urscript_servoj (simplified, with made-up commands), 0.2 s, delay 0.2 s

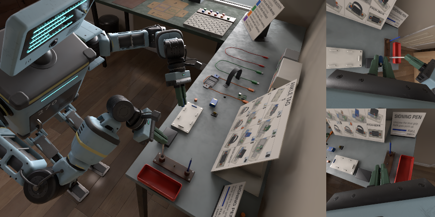R joints 105 6 -57 95 -138 90 42, 603 62 162, 59 32 -74, 48 -88 0, 4. L joints 114 59 -62 109 86 -70 48, 583 232 194, 50 -43 -75, -15 -90 41, 13. Torso joints 336. Camera 798 -313 806, -32 58 -75, 85 53 5
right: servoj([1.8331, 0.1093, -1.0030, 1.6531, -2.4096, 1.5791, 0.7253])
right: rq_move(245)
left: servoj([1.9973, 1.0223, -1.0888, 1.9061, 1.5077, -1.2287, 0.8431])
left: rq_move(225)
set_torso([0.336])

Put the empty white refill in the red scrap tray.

right: servoj([1.9355, 0.1176, -0.9544, 1.6184, -2.4082, 1.6256, 0.7416])
right: rq_move(255)
left: servoj([1.9981, 1.0194, -1.0897, 1.9045, 1.5065, -1.2297, 0.8441])
left: rq_move(236)
